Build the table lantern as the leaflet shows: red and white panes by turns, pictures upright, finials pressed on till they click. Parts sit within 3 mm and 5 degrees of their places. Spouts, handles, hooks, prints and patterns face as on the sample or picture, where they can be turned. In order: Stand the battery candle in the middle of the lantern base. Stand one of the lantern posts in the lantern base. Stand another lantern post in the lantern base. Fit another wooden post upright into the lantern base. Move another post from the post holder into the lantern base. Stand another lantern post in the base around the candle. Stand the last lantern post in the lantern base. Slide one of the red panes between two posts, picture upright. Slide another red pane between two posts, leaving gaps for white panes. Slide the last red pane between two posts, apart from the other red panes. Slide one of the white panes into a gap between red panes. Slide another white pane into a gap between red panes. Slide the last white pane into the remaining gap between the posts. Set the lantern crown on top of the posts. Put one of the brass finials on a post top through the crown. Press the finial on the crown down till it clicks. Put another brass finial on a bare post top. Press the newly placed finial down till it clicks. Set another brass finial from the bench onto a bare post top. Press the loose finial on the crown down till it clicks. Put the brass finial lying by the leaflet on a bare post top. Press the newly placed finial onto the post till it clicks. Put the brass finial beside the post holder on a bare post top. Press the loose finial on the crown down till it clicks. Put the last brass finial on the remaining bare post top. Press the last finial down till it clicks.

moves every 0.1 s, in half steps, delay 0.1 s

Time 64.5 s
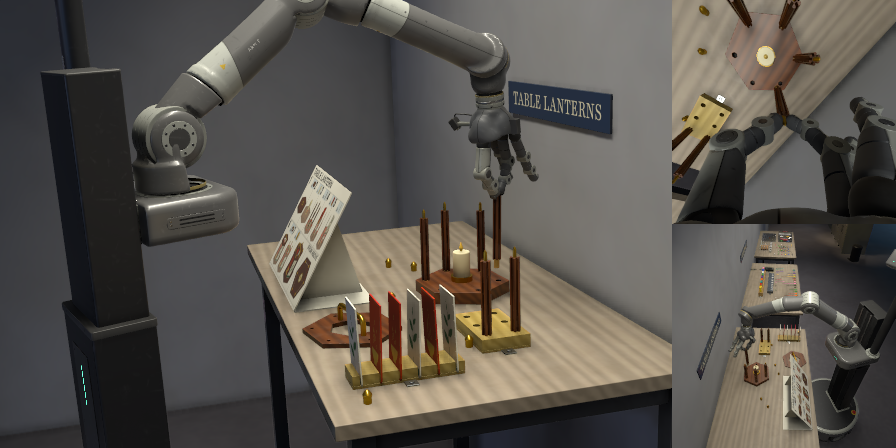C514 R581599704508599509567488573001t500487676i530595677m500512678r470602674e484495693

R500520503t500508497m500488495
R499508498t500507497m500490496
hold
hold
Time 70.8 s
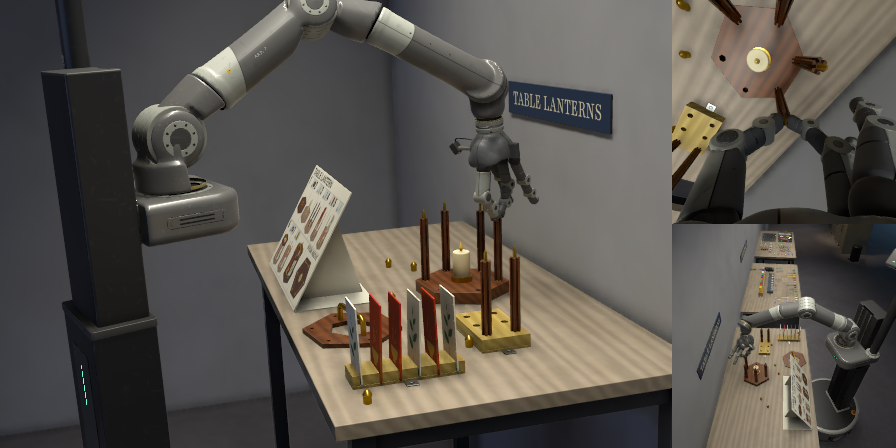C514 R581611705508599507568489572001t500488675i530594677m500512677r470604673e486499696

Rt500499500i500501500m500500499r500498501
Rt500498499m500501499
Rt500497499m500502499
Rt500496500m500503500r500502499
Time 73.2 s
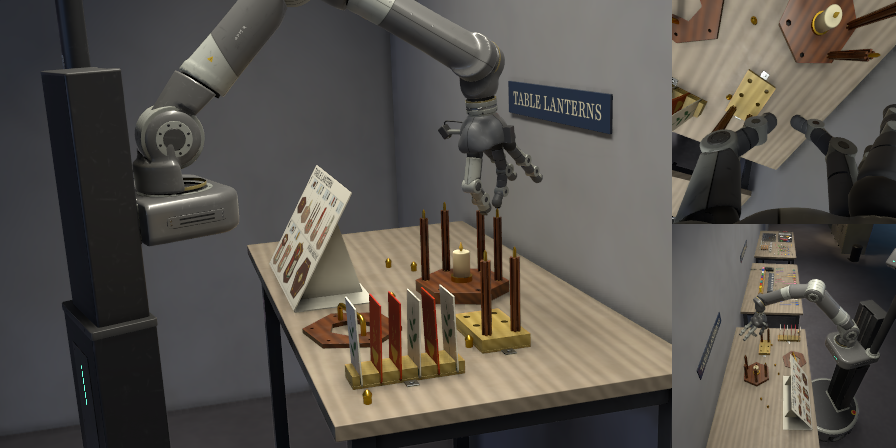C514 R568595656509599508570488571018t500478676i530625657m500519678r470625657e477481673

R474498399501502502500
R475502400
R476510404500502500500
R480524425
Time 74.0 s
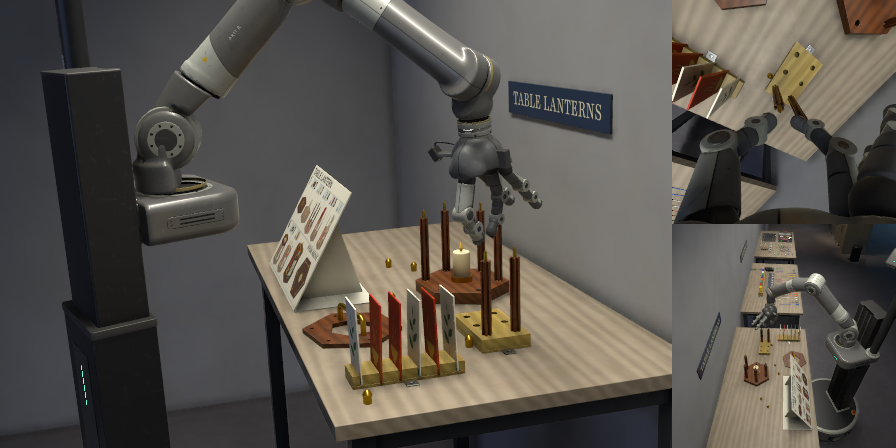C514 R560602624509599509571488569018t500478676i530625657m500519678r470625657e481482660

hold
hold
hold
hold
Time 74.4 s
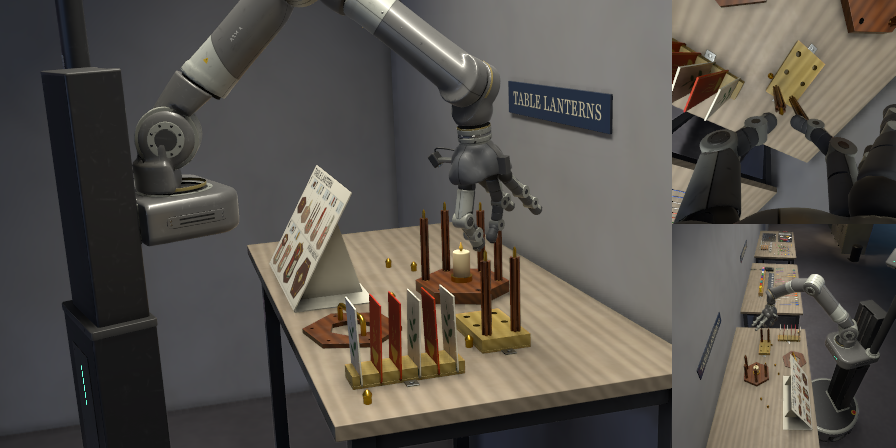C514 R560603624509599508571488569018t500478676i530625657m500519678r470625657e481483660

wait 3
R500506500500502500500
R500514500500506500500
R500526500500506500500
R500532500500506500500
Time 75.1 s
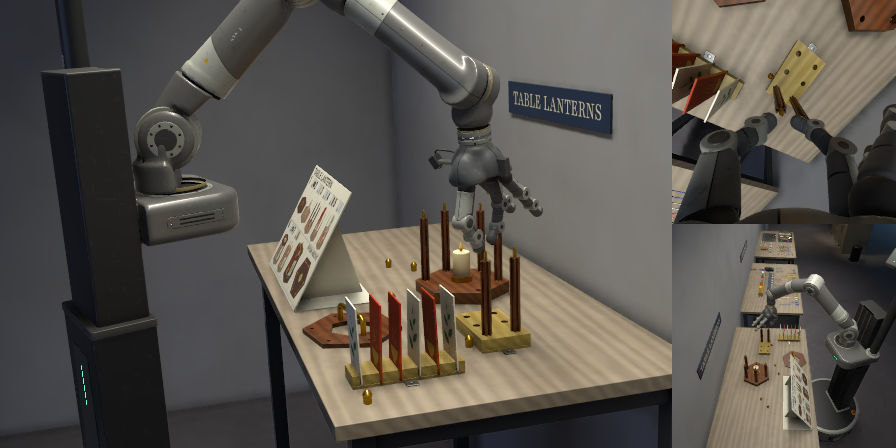C514 R560605624509599508573488567018t500478676i530625657m500519678r470625657e482484660

R498528501
R498518501
R500508500
hold
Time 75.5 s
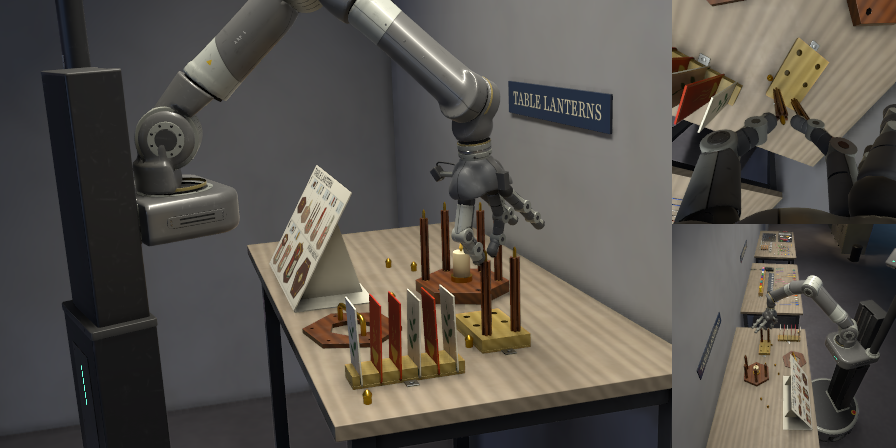C514 R560611624509599508574488566018t500478676i530625657m500519678r470625657e484485660

R500500500
hold
Rt500504500m500496500
Rt500505500m500495500
Rm500495500
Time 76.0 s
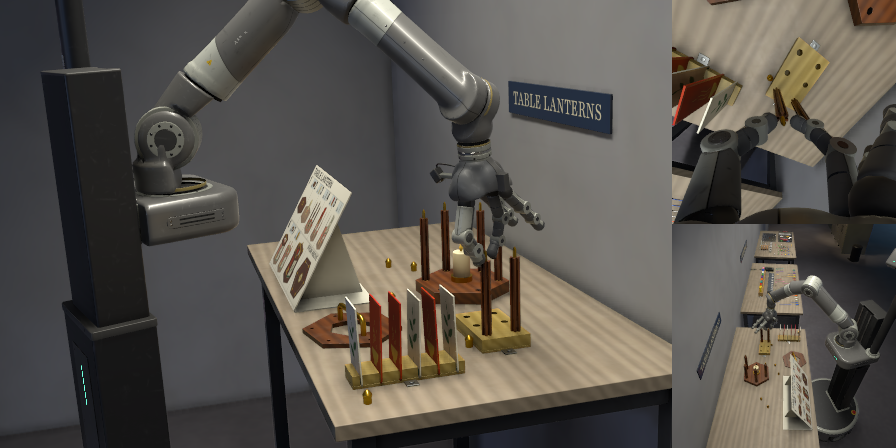C514 R560611624509599508574488566012t500481676i530625657m500516678r470625657e484485660

Rt500505500m500495500
Rt500505500m500495500
Rt500505500m500495500
Rt500501500m500499500
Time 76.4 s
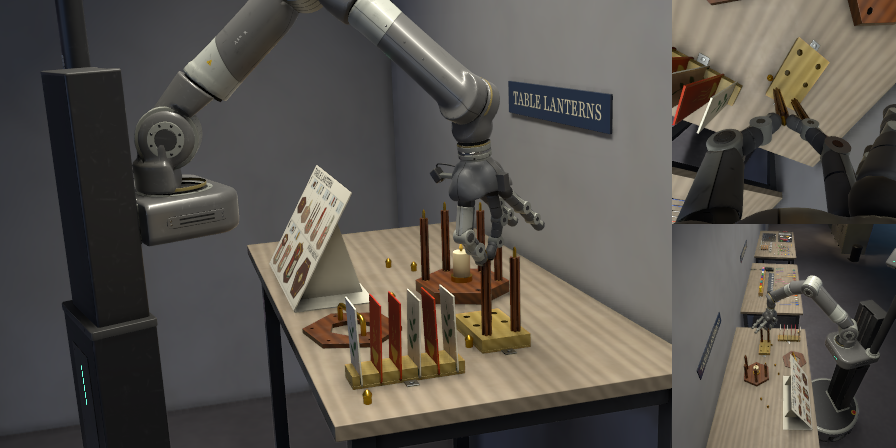C514 R560611624509599508574488566004t500485676i530625657m500512679r470625657e484485660

Rt500506497i500497503m500489495r500497503
Rt500512494i500493506m500480490r500493506
Rt500516492i500493506m500474486r500493506
R500498500i500492506m500475487r500492506
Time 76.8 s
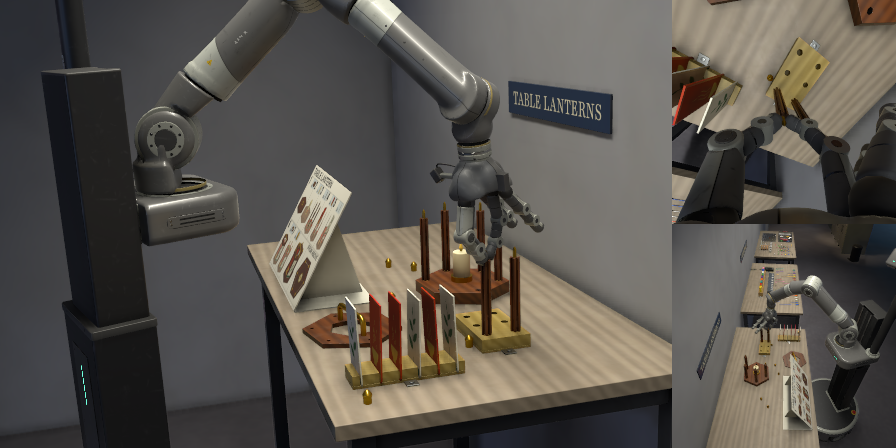C514 R560611624509599508574488566001t500487675i530619662m500511678r470619662e484485660

R500488500t500515493i500492506r500492506
R500476500i500492506r500492506
R500460503i500492505r500492505
R498448510i500492505r500492505
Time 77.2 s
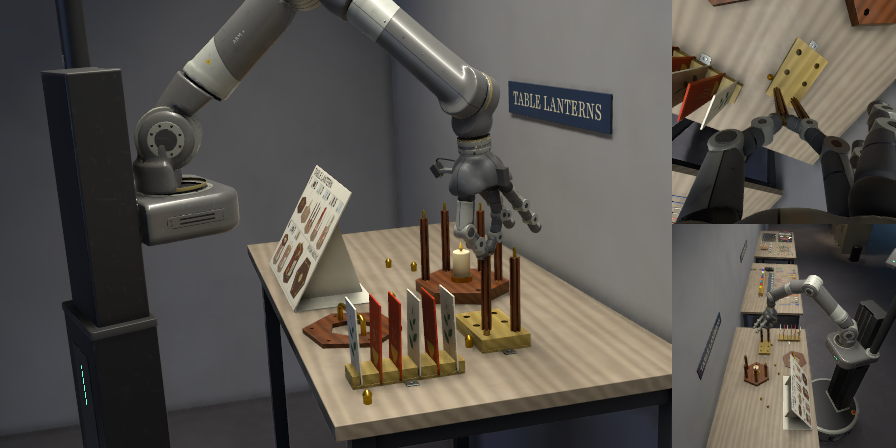C514 R560606624509599508574488566000t500487675i530610669m500511677r470610669e482483660

R493450532i500492505r500493504
R488460557500498500500i500492505r500493504
R485474581500496500500
R483484594501496502500r500495502
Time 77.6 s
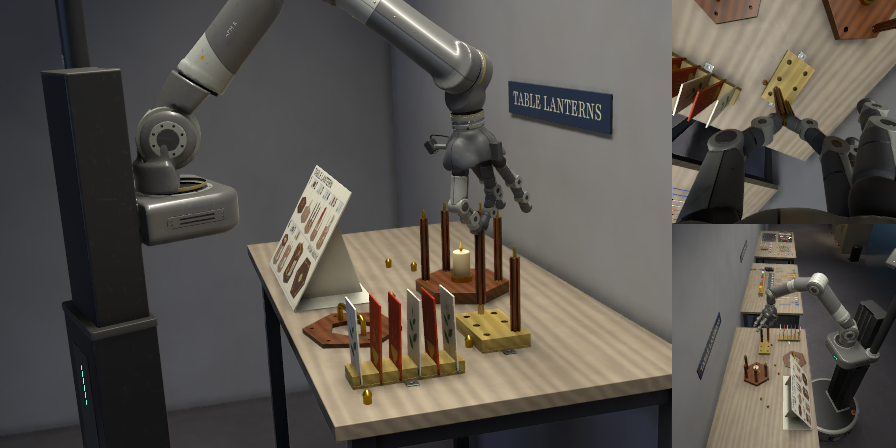C514 R558597636510599508573487567000t500487675i530600674m500511677r470601674e474477665

R481492601501496502500e470484544
R480496603500494500500r500496501
R480498606500494500500r500496502
R480496603501496502500
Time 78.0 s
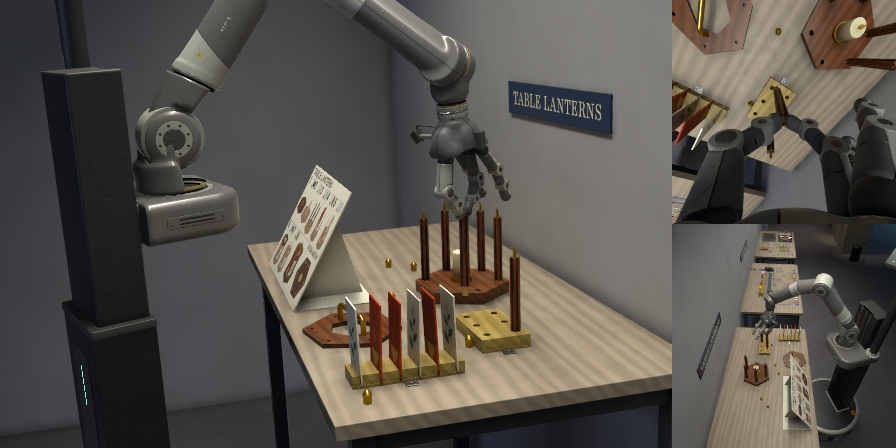C514 R554596659509599509571487570000t500487675i530599675m500511677r470596675e467473674

R482496602501496502500
R482498605501494502500
R480502603500494500500
R482508596500496500500
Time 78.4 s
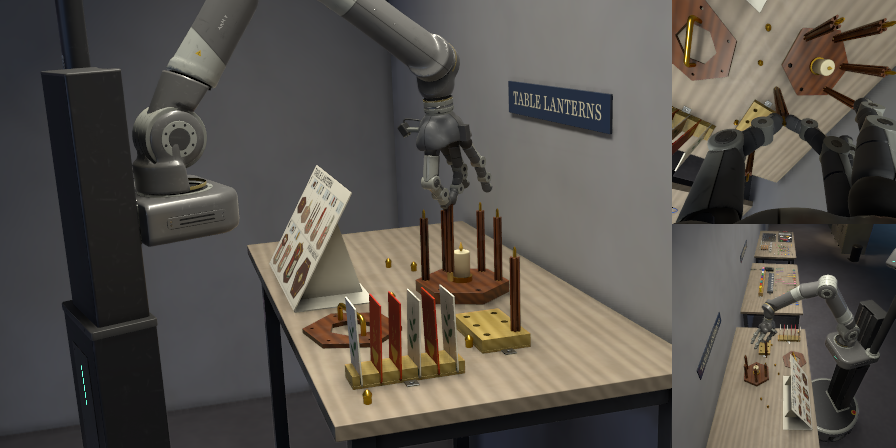C514 R549596682509599509568488572000t500487675i530599675m500511677r470594677e462472681

R486522575
R490536553500498500500
R495536528
R499526508
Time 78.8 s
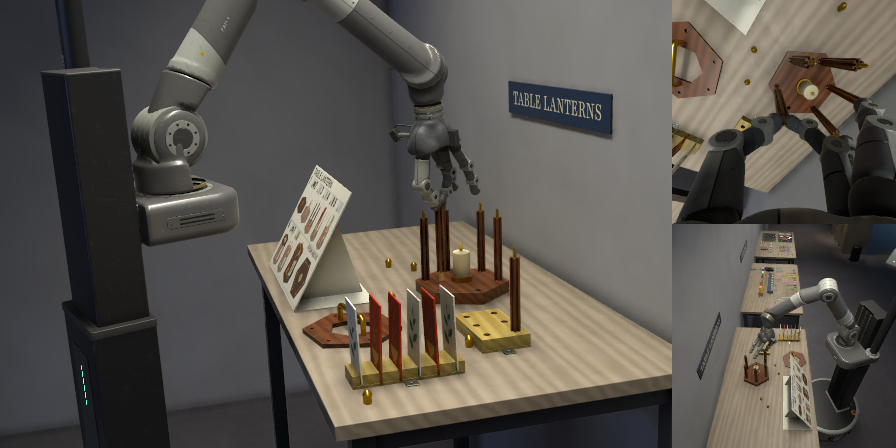C514 R547602694508599509567488573000t500487675i530599675m500511677r470594677e462474687

R500512500
hold
hold
hold
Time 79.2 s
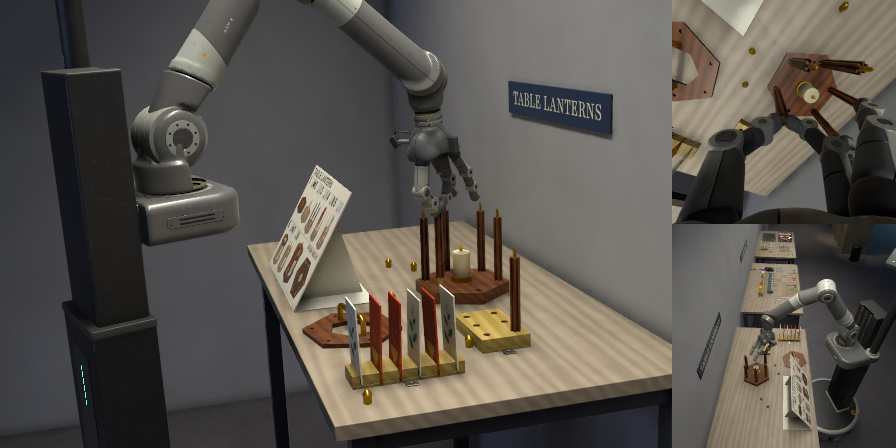C514 R547604694508599509567488573000t500487675i530599675m500511677r470594677e463474687

hold
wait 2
R500504497
R502506496
R502508496
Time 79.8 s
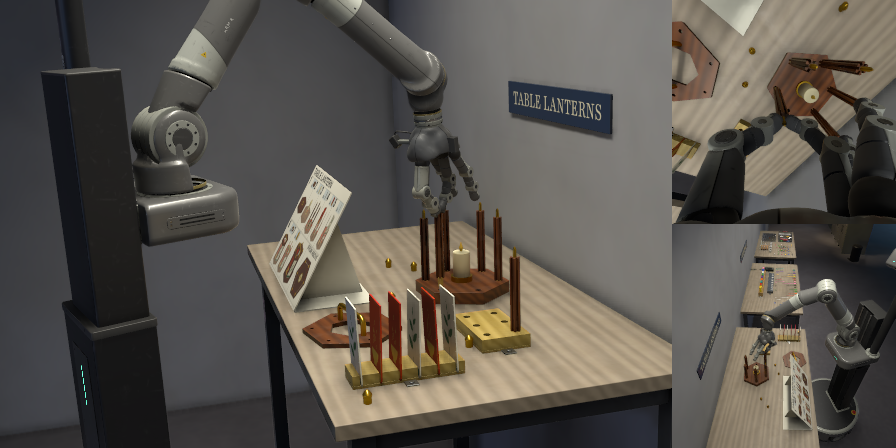C514 R547604694508599509567488573000t500487675i530599675m500511677r470594677e464475687

R500506500e504504507
R498506501e502504509
R498508501
R500512500
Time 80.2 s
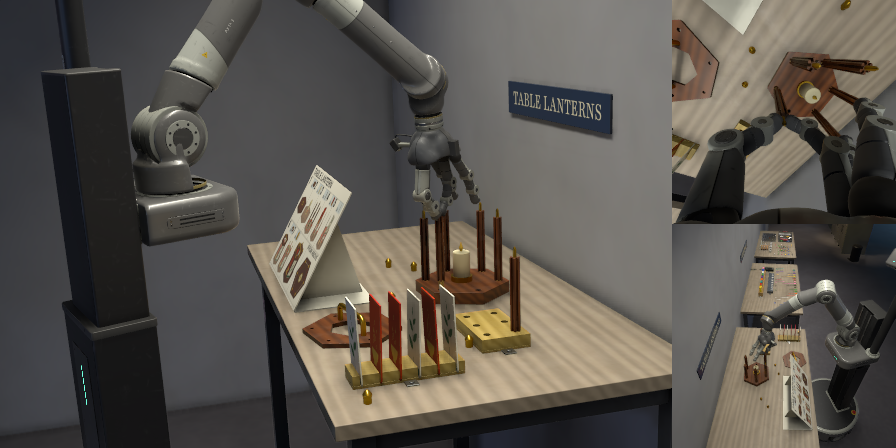C514 R547606694508599509567488573000t500487675i530599675m500511677r470594677e464475688

R500516500
R498524501499500498500
R497538503
R497546503
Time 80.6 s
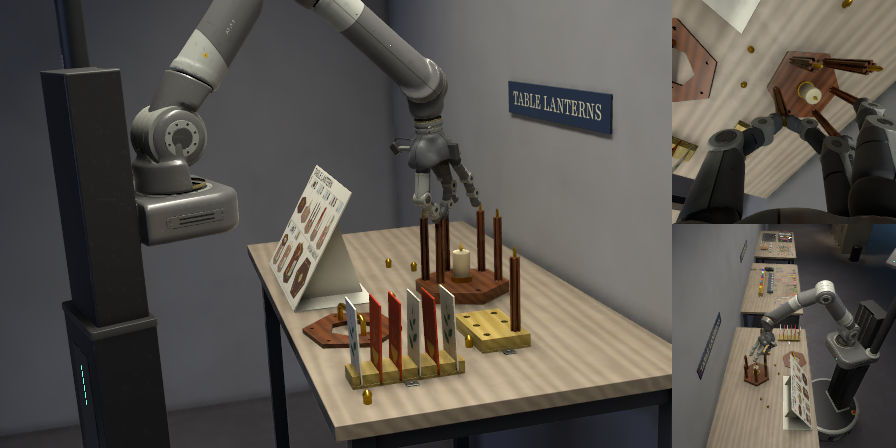C514 R548608694510599509567487573000t500488674i530599675m500511677r470594677e466476688

R497552500
R497544500
R494534500
R496524501
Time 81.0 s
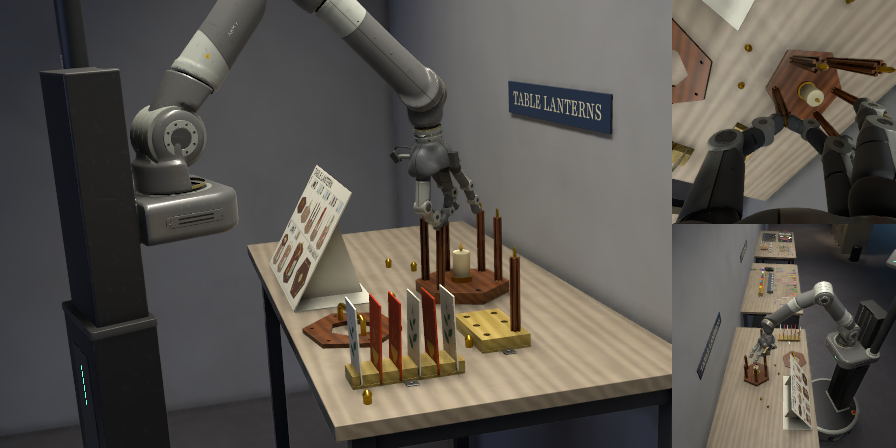C514 R548611694511599509567486573000t500489673i530599675m500512676r470594677e467478689

R496512501
R497504500
R497500500
hold
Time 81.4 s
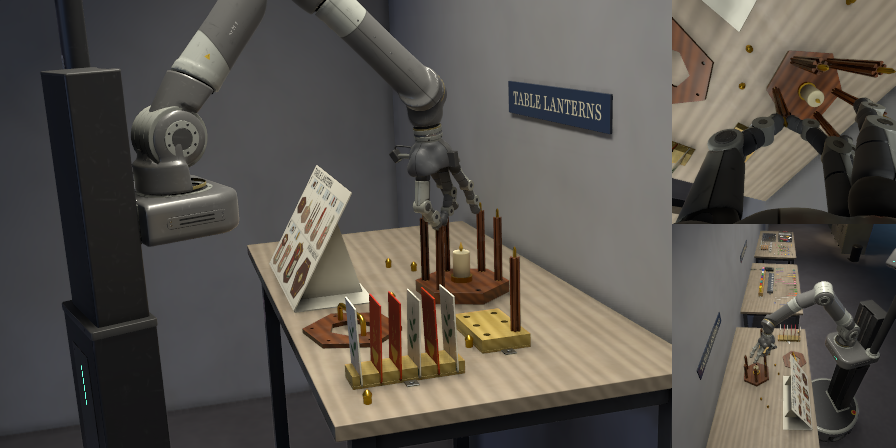C514 R547611694510599509567487573000t500488674i530599675m500512677r470594677e466477689

hold
Rt500511496m500480492
Rt500504499m500493498
Rt500499500m500501500
Rt500498500m500502500
Rt500497499m500503499
Rt500496500m500503499
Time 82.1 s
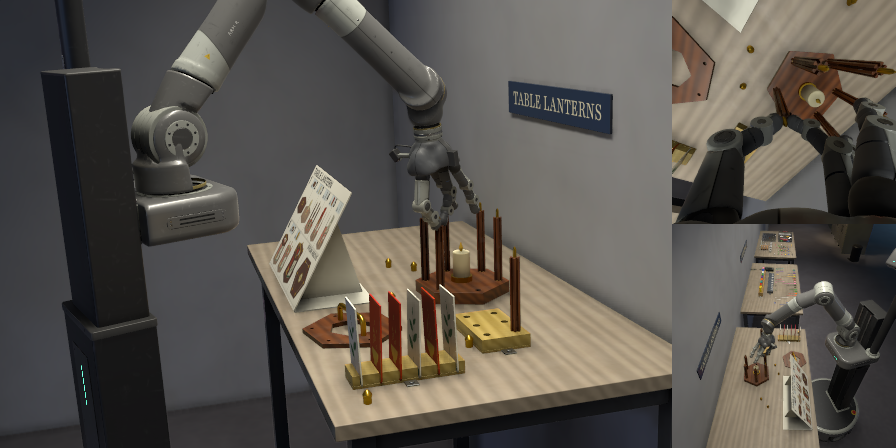C514 R547611694509599508567488573005t500486674i530599675m500514678r470594677e466477689

Rt500493501i500512492m500505500r500515492
Rt500492502i500515491r500520488
R500498500t500495502i500516490r500520487
R500488500t500498501i500514490r500515489
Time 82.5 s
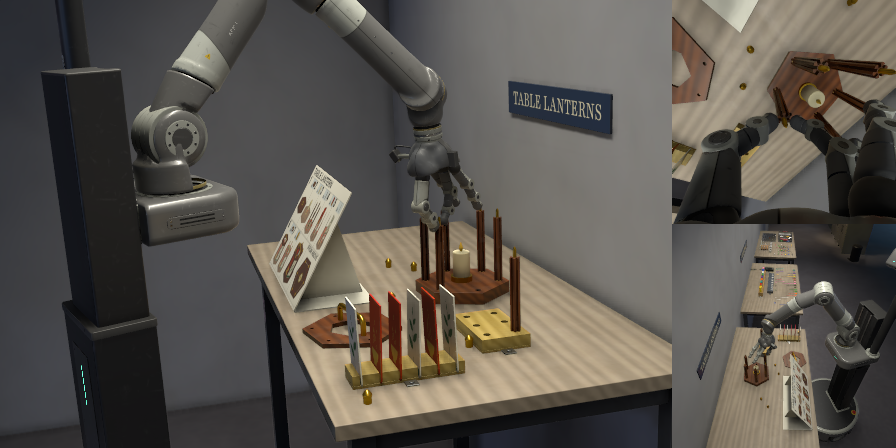C514 R547611694509599508567488573017t500479676i530614666m500519678r470612666e466477689

R500476500i500507494r500510493
R502460496i500505496r500507495
R504450489i500505496r500504497
R514452467500502500500r500502498
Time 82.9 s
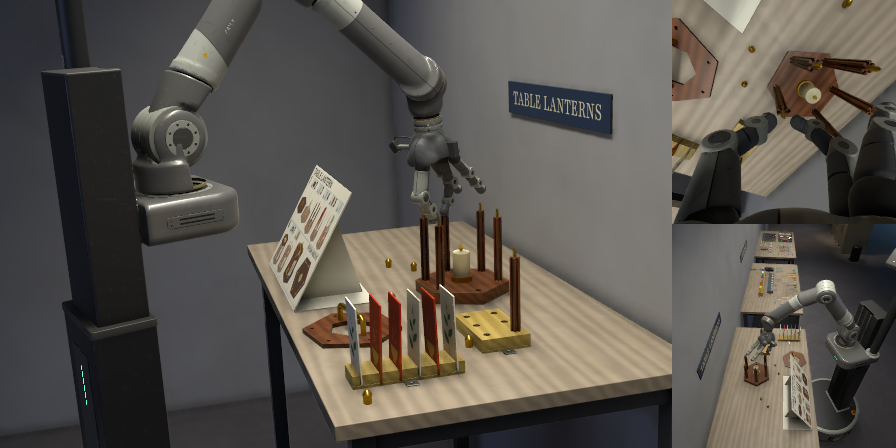C514 R548603693509599509567487573017t500478676i530620661m500519678r470624658e463474687

R523462441i500504496
R533474419500504503500
R539486407e529512475
R540492402500504500500e533516474
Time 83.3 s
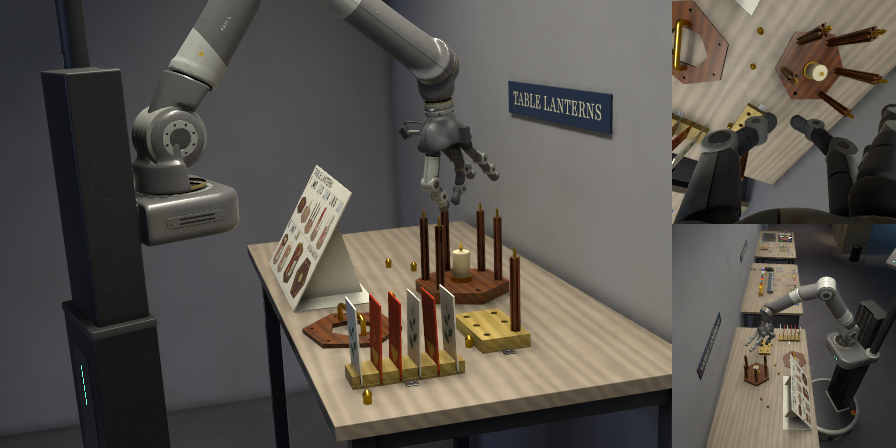C514 R554597677509599508569488572017t500478676i530624657m500519678r470624657e466474681

R539494404500504500500e535516470
R539496401500504500500e538518465
R539496401500504500500e540520463
R540496402500504500500e540524463
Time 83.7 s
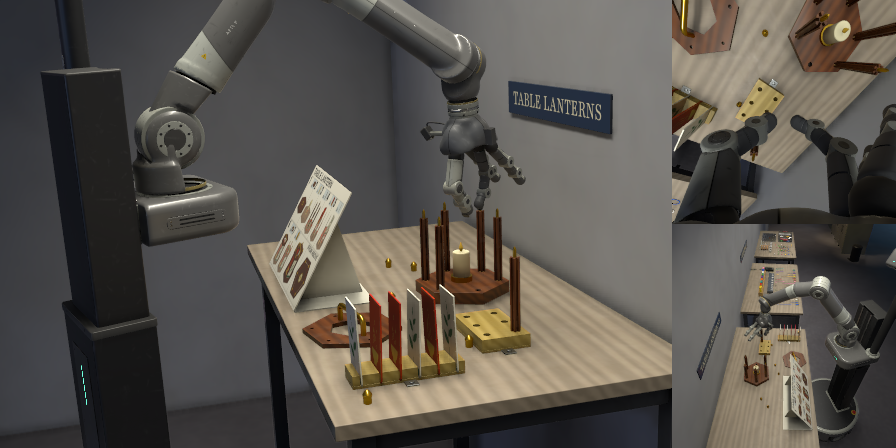C514 R563596655509599508571488570017t500478676i530624657m500519678r470624657e474478673

R540496402500504500500e540528461
R539502404500504500500e540532458
R537508408500504497500e540534458
R529522426
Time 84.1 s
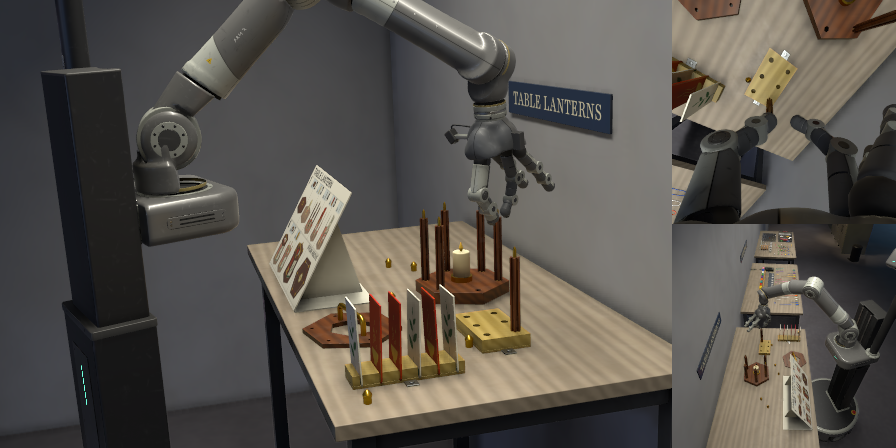C514 R571596634509599509573488568017t500478676i530624657m500519678r470624657e483485664

R520534449499502498500
R509534477
R503526495
R500514500
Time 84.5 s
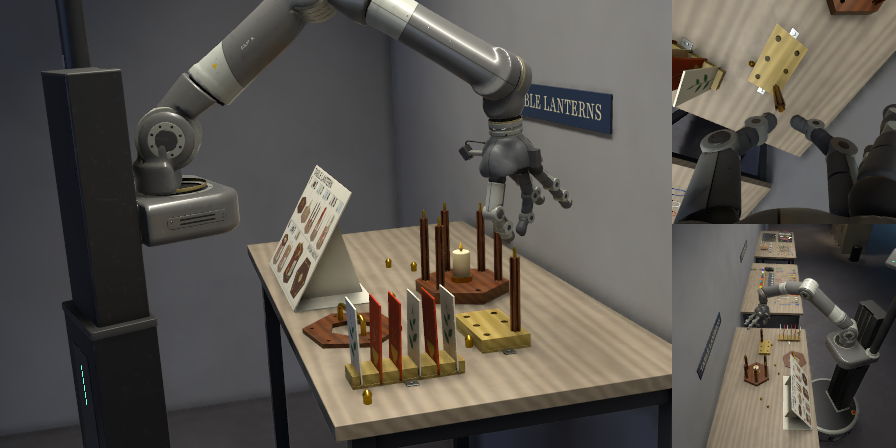C514 R574603627509599508573488567017t500478676i530624657m500519678r470624657e488490661

R498504501500500500500
hold
hold
hold
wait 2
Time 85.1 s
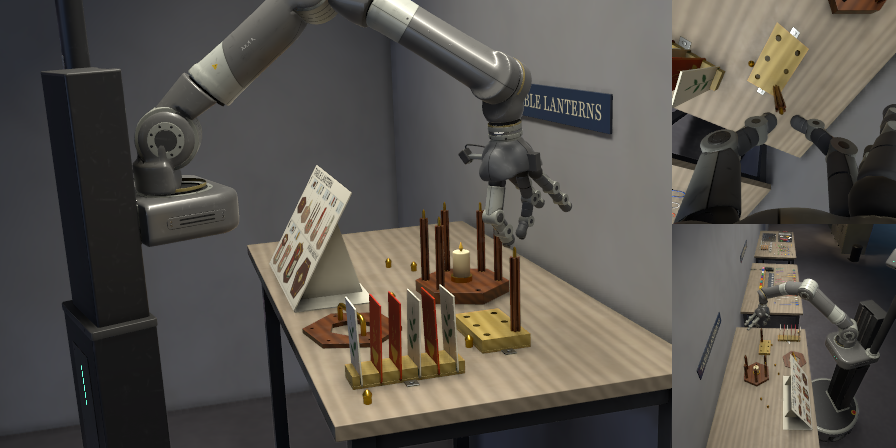C514 R574603627509599508573488567017t500478676i530624657m500519678r470624657e488491661

R500506500
R500516500500502500500
R498526501
R498530501500502500500
R500526500
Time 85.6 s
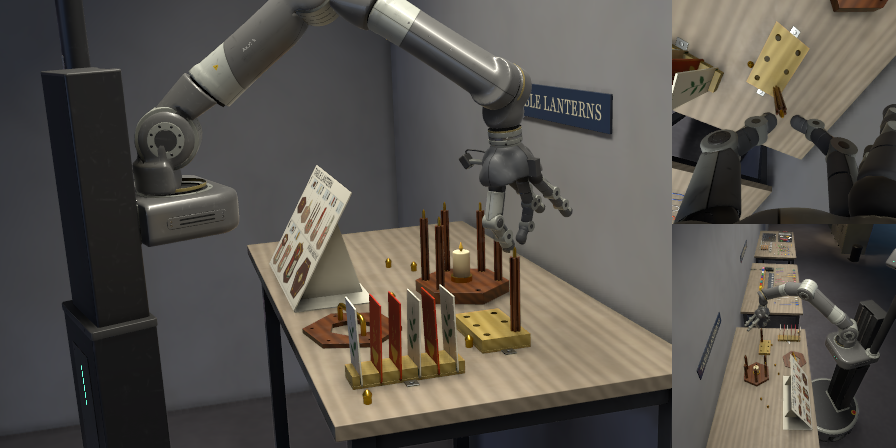C514 R574607627509599508574488566017t500478676i530624657m500519678r470624657e490493660

R502518499
R500508500
hold
hold
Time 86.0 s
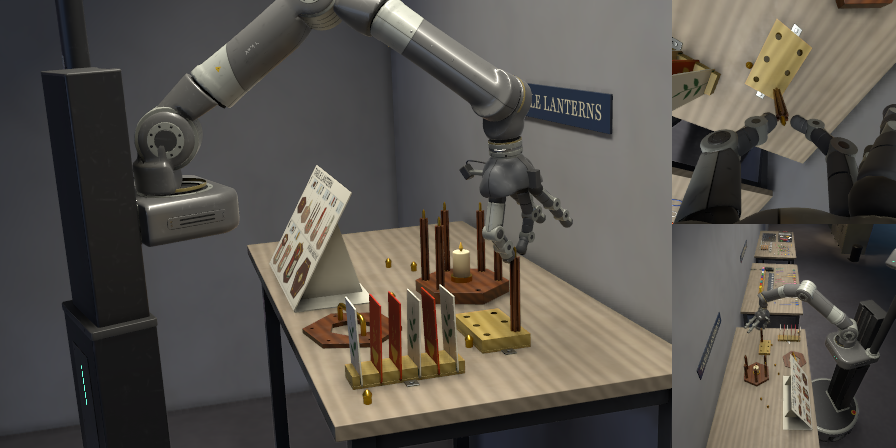C514 R574611627509599508574488566017t500478676i530624657m500519678r470624657e491494660

R500500500
Rt500505500m500497501
Rm500496501
Rt500505500m500495500
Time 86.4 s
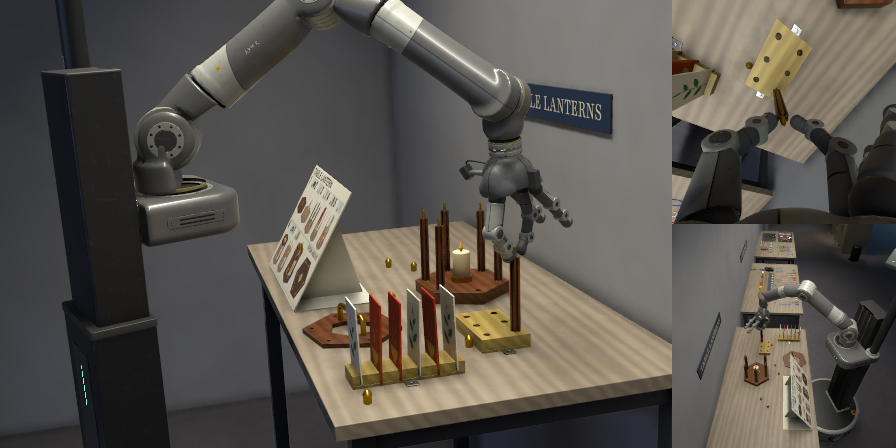C514 R574611627509599508574488566013t500481676i530624657m500517679r470624657e491494660

Rt500505500m500494500
Rt500505500m500494500
Rt500505500m500494500
Rt500503499m500495498
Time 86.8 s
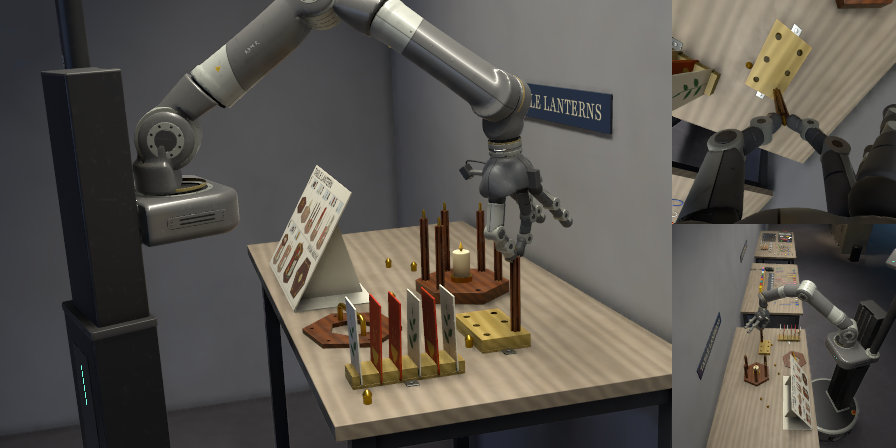C514 R574611627509599508574488566003t500485676i530624657m500512679r470624657e491494660

Rt500509496i500495504m500485493r500495504
Rt500515492i500493506m500476487r500493506
Rt500517492i500492506m500474486r500492506
R500498500t500517492i500492506m500474486r500492506
